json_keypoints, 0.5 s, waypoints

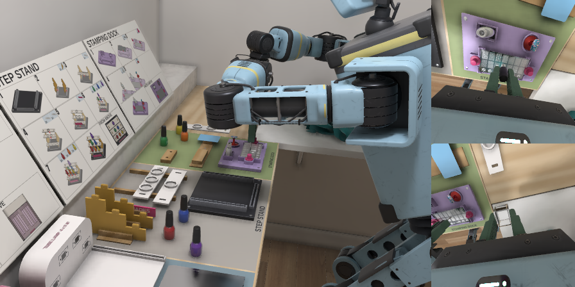R 513 -172 122, -1 1 -100, 30 -95 -1, 29. L 439 12 71, 0 -1 -100, 29 -96 1, 17. Base. Camera -77 1273 622, 42 -82 -39, -88 -47 5
{"right": {"points": [513.5, -172.6, 242.0, 505.3, -148.3, 122.3, 519.8, -194.7, 121.8]}, "left": {"points": [438.2, 12.9, 190.8, 444.1, -5.9, 71.1, 433.3, 29.3, 70.7]}, "base": [0.0, 0.0, 0.000]}

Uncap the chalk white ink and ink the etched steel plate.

{"right": {"points": [513.6, -172.3, 242.2, 506.4, -150.9, 122.5, 519.1, -191.6, 122.0]}, "left": {"points": [453.3, 40.1, 232.6, 460.8, 32.2, 112.7, 455.0, 51.3, 112.8]}, "base": [-0.2, 0.2, 0.000]}
